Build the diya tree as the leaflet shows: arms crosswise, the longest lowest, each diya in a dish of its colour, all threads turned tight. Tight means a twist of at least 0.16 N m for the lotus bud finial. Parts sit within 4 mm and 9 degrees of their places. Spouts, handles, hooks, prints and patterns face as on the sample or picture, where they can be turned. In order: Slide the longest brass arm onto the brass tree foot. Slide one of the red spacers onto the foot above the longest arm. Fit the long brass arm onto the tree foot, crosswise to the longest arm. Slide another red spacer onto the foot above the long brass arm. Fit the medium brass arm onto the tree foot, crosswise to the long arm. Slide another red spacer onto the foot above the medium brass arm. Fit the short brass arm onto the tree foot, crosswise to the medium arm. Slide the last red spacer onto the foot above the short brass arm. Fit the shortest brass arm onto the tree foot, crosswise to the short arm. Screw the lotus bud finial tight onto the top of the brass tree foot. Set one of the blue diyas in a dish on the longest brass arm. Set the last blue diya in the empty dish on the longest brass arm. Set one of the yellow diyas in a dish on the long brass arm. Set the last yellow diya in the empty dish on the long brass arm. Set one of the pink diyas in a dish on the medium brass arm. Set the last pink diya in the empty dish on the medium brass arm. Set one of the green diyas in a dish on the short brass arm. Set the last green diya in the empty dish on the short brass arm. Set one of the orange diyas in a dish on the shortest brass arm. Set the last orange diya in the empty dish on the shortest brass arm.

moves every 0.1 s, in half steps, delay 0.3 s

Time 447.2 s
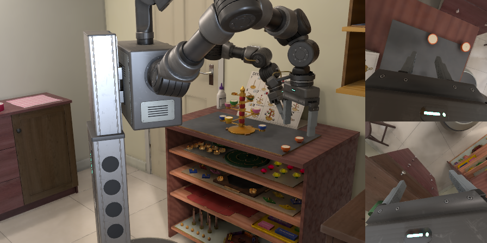C516 R584589523500600500470500595110e533501491 L621630678537588472440500420047e538554719

L526538468499490496500
L512522487499494496500
L505508497
hold
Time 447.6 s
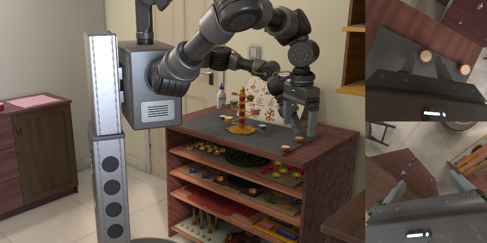C516 R584589523500600500470500595110e533501491 L629640667542587474449500414047e543563705

hold
hold
L498516501
L498532501
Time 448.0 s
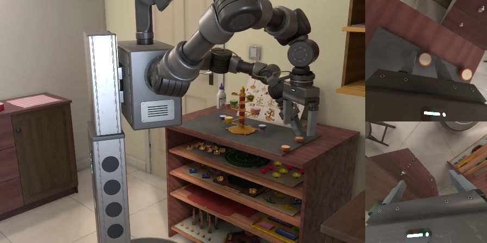C516 R583589523500600500470500595110e533501491 L630641667544586475450500414047e543564704

L498542501
L500534500
L500522500
L500508500
